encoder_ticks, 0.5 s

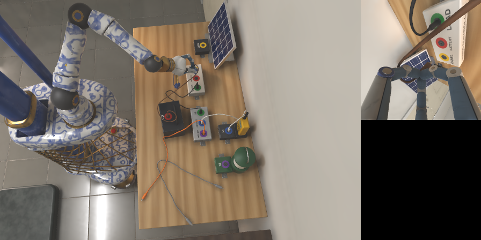R joints -67 50 -73 119 121 46 148, 631 149 940, 74 26 -63, -55 77 -33, 1, tips 0 -9 132, 6 3 130, -7 6 133. Torso joints 475. Base. Camera 519 -564 2034, 2 38 -93, 100 -10 -2
1285,2614,1219,3397,3430,2568,3731,1,0,-9,132,6,3,130,-7,6,133,475,0,0,2048

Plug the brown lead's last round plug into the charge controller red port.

1312,2704,1272,3401,3594,2601,3663,0,0,-4,130,3,2,129,0,0,128,475,0,0,2048
